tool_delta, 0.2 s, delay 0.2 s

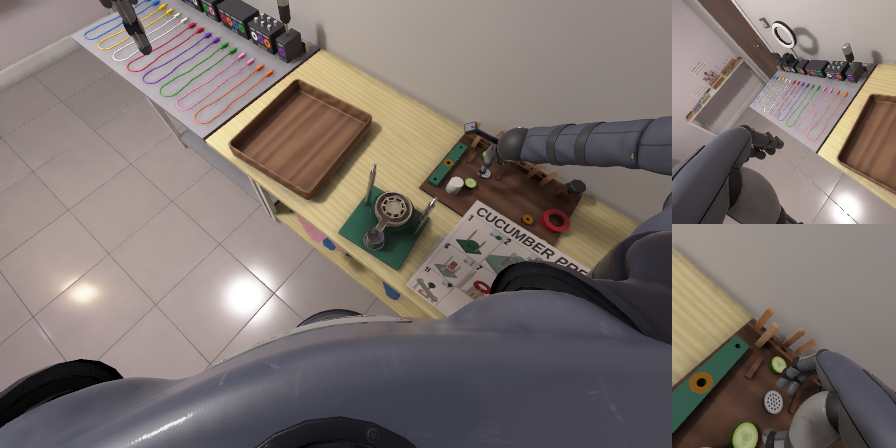R 436 669 486, 1 100 -1, 58 0 82, 47, tips 15 16 125, 24 77 125, 7 78 125, -10 40 66, -22 39 60. L -272 229 404, 0 100 1, 46 1 -89, 96, tips 15 12 123, 21 -106 124, 4 -106 125, -13 -107 122, -28 -104 102. Base. Head -12 66. Camera 754, 0 91 41, 100 0 0

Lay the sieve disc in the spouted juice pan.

R484532541500501500501t500500500i500501500m500500501r500500500l500500500 L500500500 B500500500
